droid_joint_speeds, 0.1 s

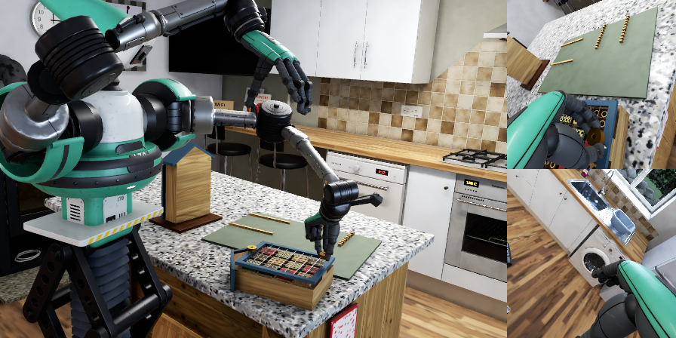R joints 121 22 -78 94 -96 100 -109, 431 7 526, 0 0 -100, 100 0 0, 96, tips 15 -12 123, 21 106 124, 4 106 125, -13 107 122, -28 104 102. L joints 91 39 -113 79 -93 103 -11, 460 306 121, 1 0 -100, 63 -77 1, 19, tips 15 -30 124, 24 -63 126, 6 -64 125, -10 -43 56, -22 -42 50. Torso joints 404. Base. Camera 797 -815 608, -43 87 -23, 89 45 5

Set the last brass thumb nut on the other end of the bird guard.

[0.00, 0.01, 0.00, 0.01, 0.00, 0.00, 0.00, 0.00, 0.000, 0.000, 0.000, 0.000, 0.000, 0.000, 0.000, 0.000, 0.000, 0.000, 0.000, 0.000, 0.000, 0.000, 0.000, -0.03, -0.05, 0.00, -0.02, 0.01, -0.01, 0.03, 0.96, 0.000, 0.000, 0.000, 0.000, 0.000, 0.000, 0.000, 0.000, 0.000, 0.000, 0.000, 0.000, 0.000, 0.000, 0.000, 0.000, 0.000, 0.000, 0.00]
